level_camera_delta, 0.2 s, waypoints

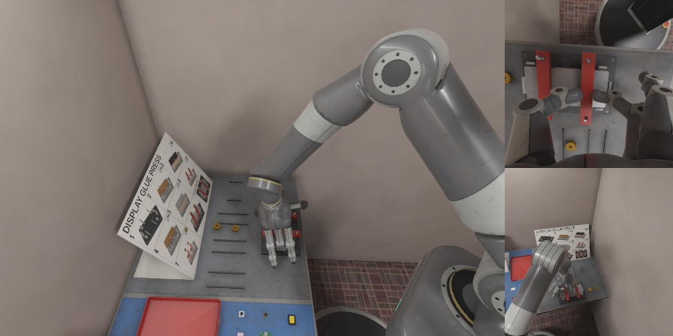R 122 755 456, 26 97 0, -2 1 -100, 14, tips 0 -23 159, 30 95 176, 0 15 160, -30 109 170. Base. Camera 810, 2 70 72, 100 -3 0

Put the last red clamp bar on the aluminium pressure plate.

R500505500500500500486t500505497i500500500m500492496r500500500 B500500500
